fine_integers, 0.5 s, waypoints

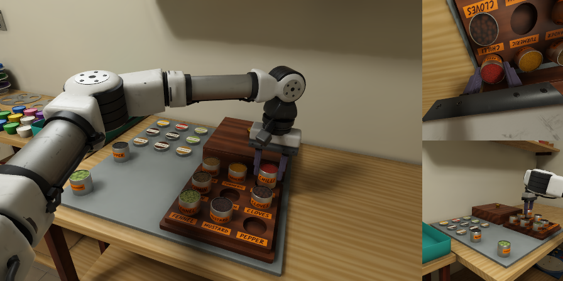R 778 -217 941, 0 0 -100, 4 100 0, 47. Base. Camera 243 -204 1302, 85 22 -48, 28 -96 5
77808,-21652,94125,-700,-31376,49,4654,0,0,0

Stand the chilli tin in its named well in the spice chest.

78098,-21366,93599,-698,-31373,47,2953,1,-1,0
